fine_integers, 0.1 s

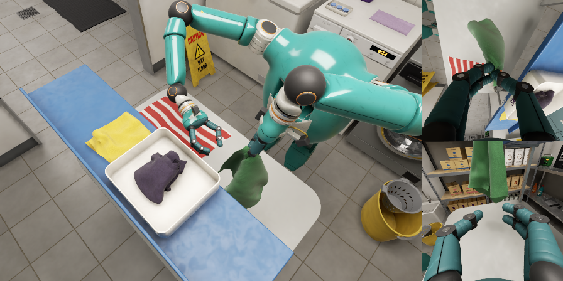R 493 -74 1059, 20 96 -22, 98 -20 1, 34, tips 0 -26 146, 12 25 147, -12 25 147. L 512 82 1242, 16 -18 -97, 97 20 12, 0, tips 0 5 146, 12 -6 148, -12 -6 146. Base. Camera 846 239 1809, -41 -37 -83, -70 72 2
49279,-7385,105944,-15326,-12530,-12368,3374,0,-2589,14569,1151,2480,14681,-1151,2509,14674,51205,8165,124156,18434,22437,-539,0,0,532,14600,1152,-591,14814,-1151,-649,14594,0,0,0

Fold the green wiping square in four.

49296,-7244,105944,-15325,-12527,-12370,3404,0,-2597,14566,1152,2536,14675,-1151,2519,14668,51141,8242,124156,17731,23028,-681,0,0,-1147,13785,1152,934,14085,-1151,352,14172,18,-7,-1
